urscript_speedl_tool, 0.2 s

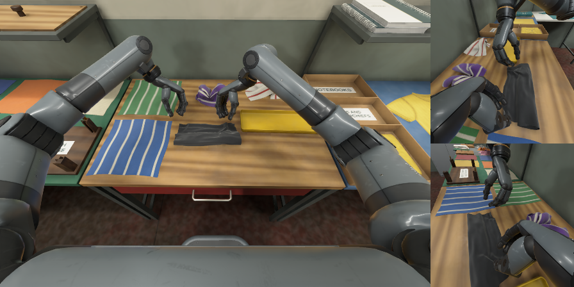R 41 443 441, -6 86 -50, -76 29 59, 21, tips 17 28 124, 25 66 125, 6 66 125, -14 66 121. L -149 440 454, 3 84 -54, -85 -26 -46, 21, tips 17 -28 124, 25 -65 125, 6 -66 125, -14 -66 121. Base. Head 0 55. Camera 1306, 0 82 57, 100 0 0

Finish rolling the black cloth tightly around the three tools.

speedl(in_tool([0.052, -0.016, -0.013, -0.15, -0.23, 0.59]), a=5) # right
rq_move(199) # right
set_thumb([0.000, 0.000, 0.000]) # right
set_index([0.000, 0.000, 0.000]) # right
set_middle([0.000, 0.000, 0.000]) # right
set_ring([0.000, 0.000, 0.000]) # right
speedl(in_tool([0.002, 0.069, -0.027, 0.12, -0.23, -0.33]), a=5) # left
rq_move(198) # left
set_thumb([0.000, 0.000, 0.000]) # left
set_index([0.000, 0.000, 0.000]) # left
set_middle([0.000, 0.000, 0.000]) # left
set_ring([0.000, 0.000, 0.000]) # left
set_base([0.000, 0.000, 0.00])
set_head([0.00, 0.00])
